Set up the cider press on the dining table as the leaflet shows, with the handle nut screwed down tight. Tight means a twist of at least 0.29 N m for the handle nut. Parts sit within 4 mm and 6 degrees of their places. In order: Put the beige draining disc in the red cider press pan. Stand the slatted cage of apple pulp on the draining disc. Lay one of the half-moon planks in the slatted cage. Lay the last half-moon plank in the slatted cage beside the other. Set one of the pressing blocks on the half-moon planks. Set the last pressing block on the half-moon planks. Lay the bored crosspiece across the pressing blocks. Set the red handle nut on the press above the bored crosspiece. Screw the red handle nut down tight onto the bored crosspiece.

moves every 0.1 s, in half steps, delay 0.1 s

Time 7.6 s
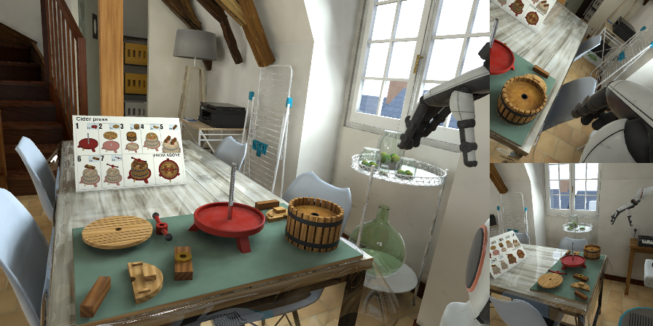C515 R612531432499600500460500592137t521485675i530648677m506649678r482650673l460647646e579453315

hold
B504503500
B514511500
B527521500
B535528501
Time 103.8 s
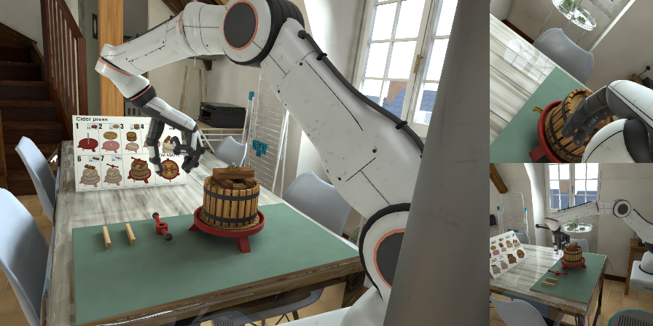C515 R453571462503600502588497547054t521527677i534602678m509602678r486557594l470556585e505486376

R479598497t500502500i500498500m500498500r500501500l500499500
R486592497500498500500t500505500r500500501l500500501
R495580497t500503500i500499500m500499500r500500501l501500500
R498568499t501509498i499495499m500496499r500500496l501501497
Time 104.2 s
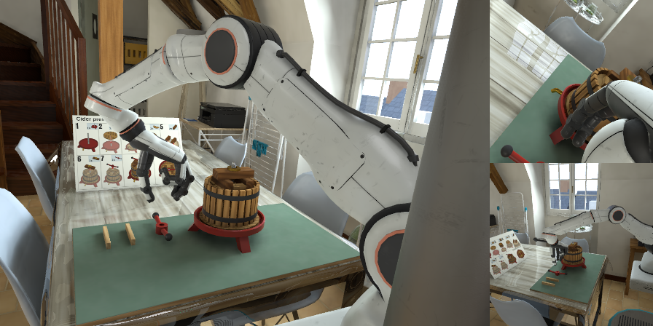C515 R450588461504600501587496548047t521532677i534600678m509599678r486557594l470555585e499494379

R501548498t500501500i500501500m500501500r500500499l501500500
R503534499r500500501l500500501
R503516499i500503501
hold
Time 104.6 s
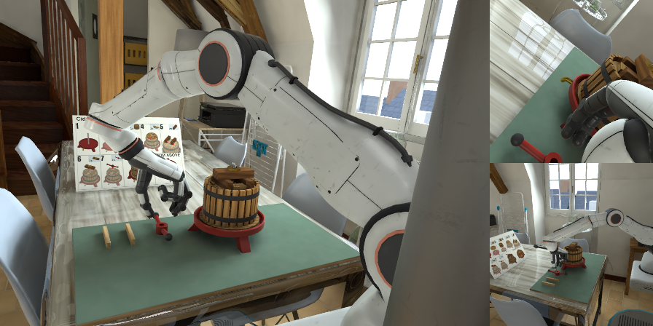C515 R450596461503600502588496548046t522533676i534601678m509600678r486557594l470556584e498497380

hold
hold
R503514499
R503528499
R503538499
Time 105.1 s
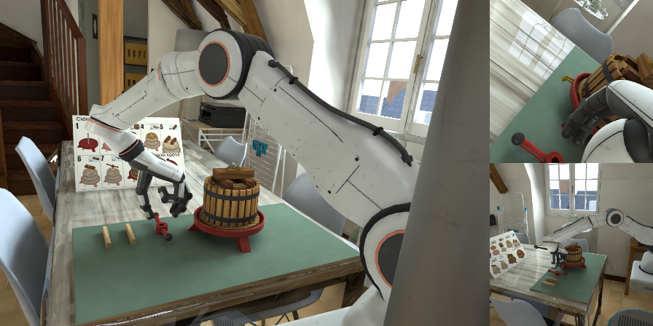C515 R450599461503600502587497548046t522533677i533600679m509600678r486557594l470556585e497498380

R502536501501498503500
R502532501
R503524499
hold
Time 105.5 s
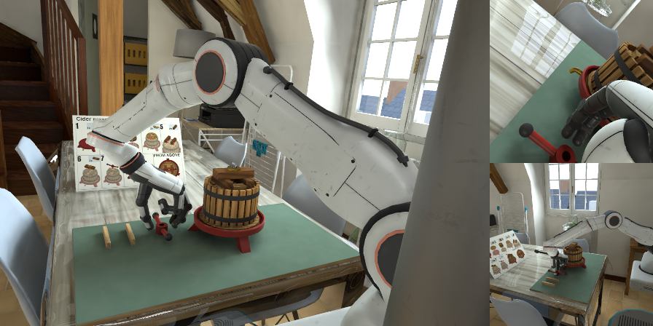C515 R450606462502600502587497549046t522533677i533600679m509600678r486557594l470556585e496500381

R501500498
hold
hold
R503498499t500503500i500495499m500498500
Rt500505500i500493499m500495500
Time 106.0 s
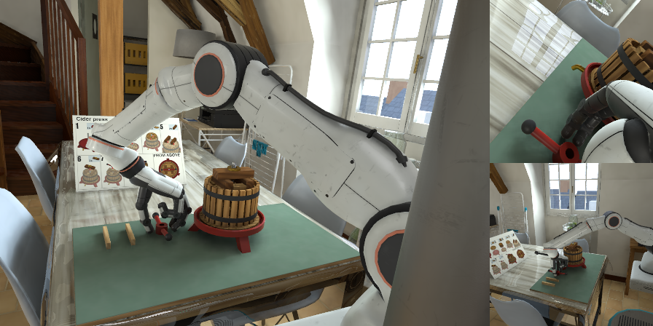C515 R450607461502600502587497549046t521533677i533600678m509600678r486557594l470556585e496500381

Rt500505500i500494500
Rt500504500i500496500m500495500
Rt500504500i500496500m500495500
Rt500504500i500495500m500495500
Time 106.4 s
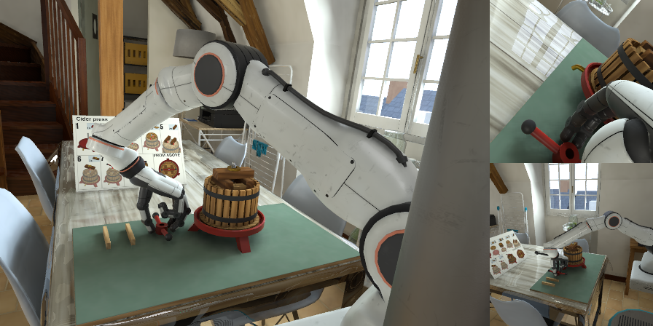C515 R450607461502600502587497549034t522539677i533593678m509594678r486557594l470556585e496500381

Rt500499500i500496500m500495500
Ri500495500m500495500
Ri500501500m500495500
Rt500506499i500499499m500499499r500500499
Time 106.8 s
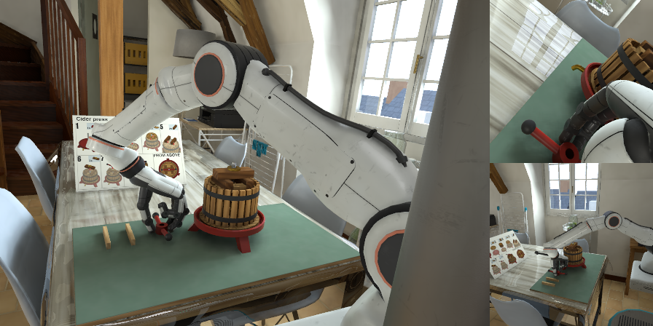C515 R450607462502600502587497549029t522538677i534588678m509588678r486557594l470556585e496500381

Rt501514497i499496498m500498498r500501496l500500497
Rt501515497i499494499m499496498r500500496l501501496
Rt501511498i499495499m499496499r500500496l501501496
Rt501512497i499494498m500495498r500500496l501501496
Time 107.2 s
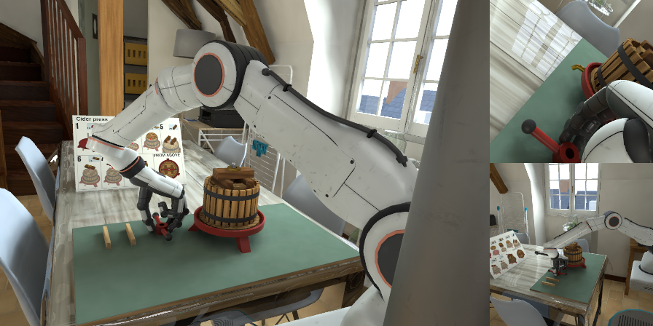C515 R450607461502600502587497549027t522541676i533588678m509588678r486557590l470556581e496500381

Rr500500496
Rr500501496l500501497
Rt501513497r500501496l500501497
R503494499i499494499r500501496l500501497
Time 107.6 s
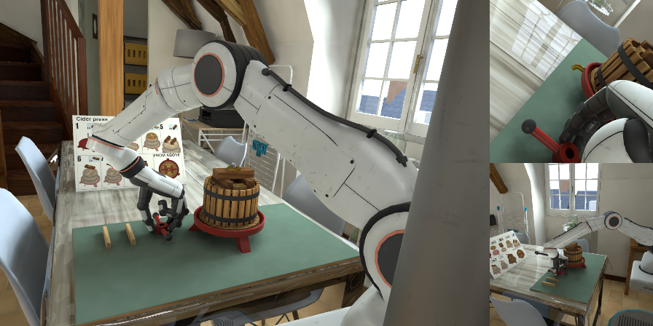C515 R450607461502600502587497549026t522541676i533588678m509588677r486558584l469558576e496500381

R503478499500494500500m499495498r500501496l500501497
R503460499500484500500t501514497i499493498m499494498l500501497
R503444499500474500500t501515496i499491497m500493497r499502498
R503440499500466500500t501516496
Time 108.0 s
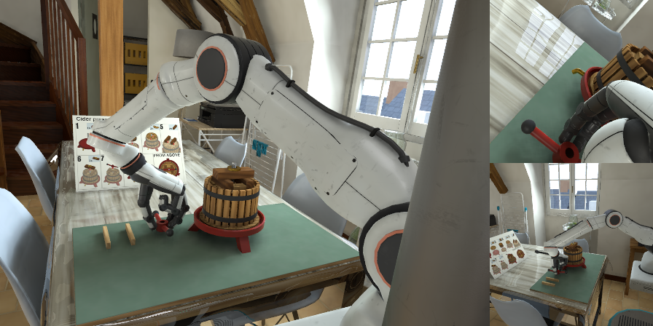C515 R450602462502600502583497556026t522541677i533588678m508588678r486559580l469559573e499494379

R505440498500464500500r499502499
R505442498502464501500
R507442499502464501500
R509442500500462500500
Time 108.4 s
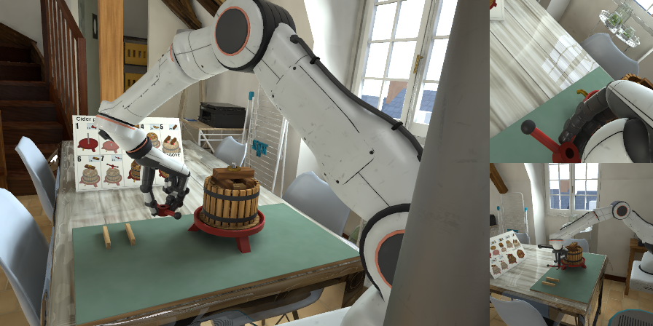C515 R451590462501600503564497576026t522541677i534588678m509588677r485561580l469559572e507481372

R512442500500462500500
R512442500500464500500
R512442500499464502500
R515442502499464502500
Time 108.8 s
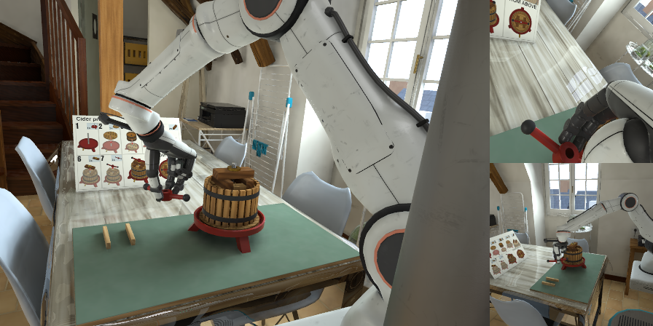C515 R452579462501600502540497592026t522541677i534588678m509588677r485561579l469559572e517471367

R520444502502464501500
R522444501502464501500
R525446500499464502500
R529446502499464502500
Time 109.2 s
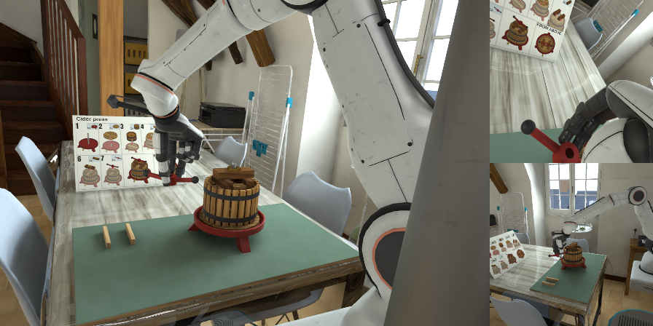C515 R456568463500600503513497599026t522541677i534588678m509588677r485561579l469559572e528463361

R532450504502464501500
R535454504502464501500
R539458504499464502500
R545462505497464501500
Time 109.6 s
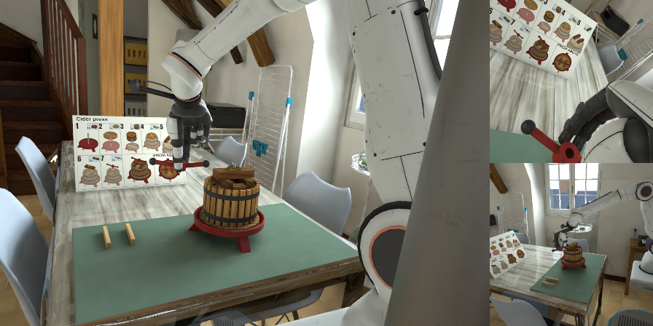C515 R462558464499600503485497599026t522541677i534588678m509588677r485561579l469559572e538459355

R549470507499464502500
R549476507499466502500
R550482505499468502500
R550486505499468502500
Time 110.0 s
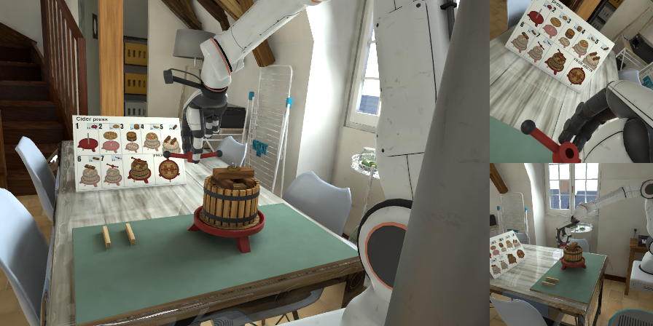C515 R472552465499600502459498591026t522541677i534588678m509588677r485561579l469559572e545456353

R549490507499468502500
R549492507499468502500
R550490505499468502500
R553490505497466501500
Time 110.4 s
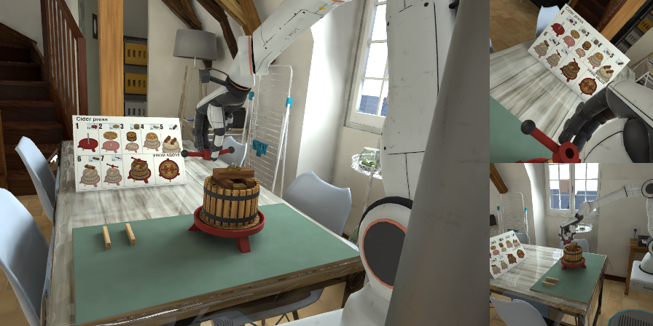C515 R482551467498600502438497578026t522541677i534588678m509588677r485561579l469559572e549456353

R554490506498464499500
R553492507499464502500
R550494505499464502500
R539502504497468501500
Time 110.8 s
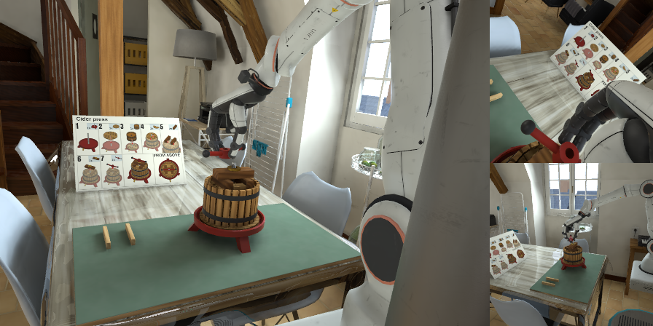C515 R493549469497600502419497559026t522541677i534588678m509588677r485561579l469559572e551457358

R525506500496478500500
R512506500498488499500
R505500498
R502496497498500499500
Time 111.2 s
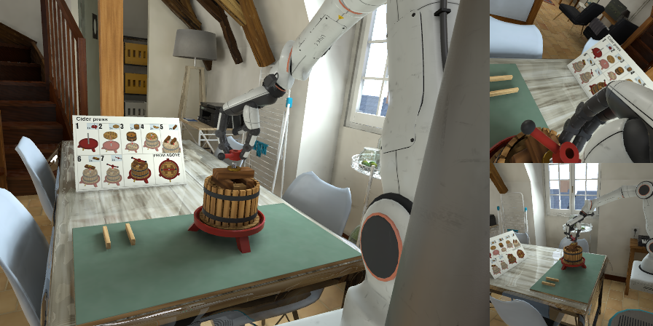C515 R498550470497600501412497547026t522541677i534588678m509588677r485561579l469559572e552458361

hold
hold
hold
hold
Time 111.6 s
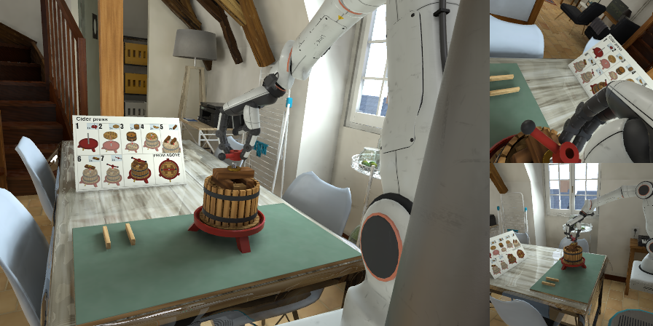C515 R498550470498600500412498547026t522541677i534588678m509588677r485561579l469559572e552458361

R499498497
R499498497
hold
R502496497
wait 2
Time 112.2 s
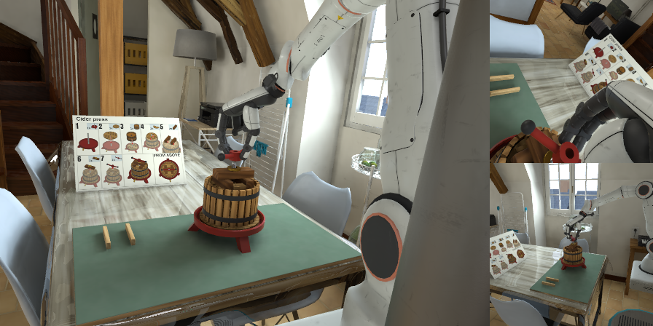C515 R498551469498600500412498547026t522541677i534588678m509588677r485561579l469559572e552458361

R501500498501502503500
R501504498502502505500
R501508498
R501508498
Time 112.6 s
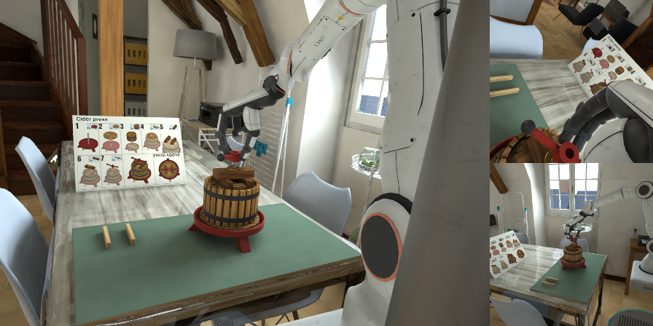C515 R498552470495600500412496548026t522541677i534588678m509588677r485561579l469559572e552458361

R499506497
R499504497
R502502497500508500500
R502500497499518502500
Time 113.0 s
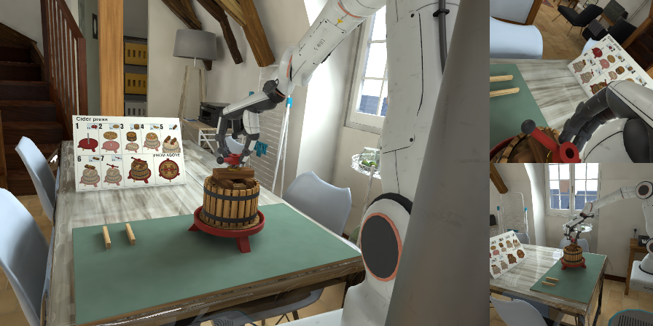C515 R498553470495600500413496550026t521541676i534588678m509588677r485561579l469559572e552458361

R502500497500526500500
R501500498500532500500t504516496
R501500498502536501500
R502500497503536499500
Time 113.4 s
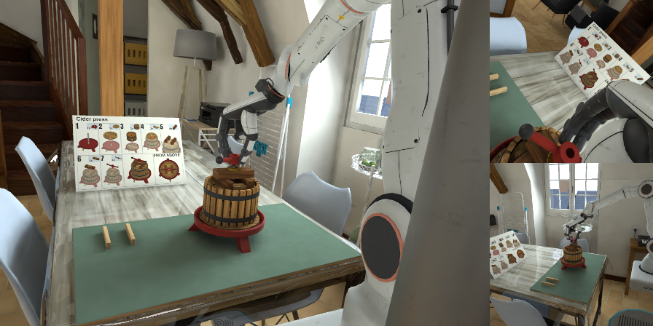C515 R497554470495600500425496566026t520542676i534588678m509589677r485561579l469559572e552456356

R502500497501536498500
R502500497501538498500
R502500497501538498500
R500500496501536498500
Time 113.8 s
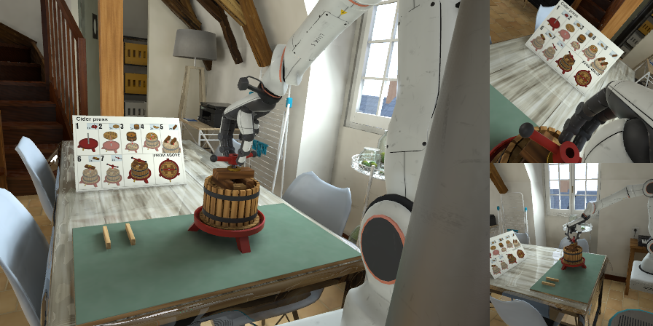C515 R498554469495600502446496584025t521542676i534588678m509589677r485561579l469559572e552455350

R501500498500534500500t504516496i498490497
R501500498500532500500
R501496498501522498500
R501490498501510498500
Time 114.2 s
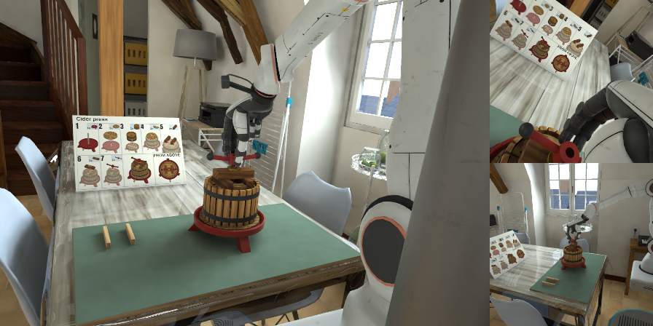C515 R498554469495600503468496595025t521542676i534588678m509589677r485561579l469559572e551455348

R501488498
hold
hold
R501492498t503510497i498494498m500495498
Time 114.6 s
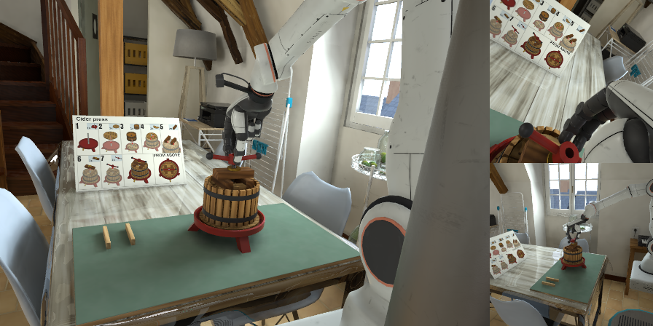C515 R498553469496600503470496595026t522542676i534588678m509589677r485561579l469559572e551455347

Rt500502500i500498500m500499500
Rt499499500i500501500m500501500
Rt499499500i500501500m500501500
Rt500499500i500502500m500502500
Rt500498500i500502500m500502500
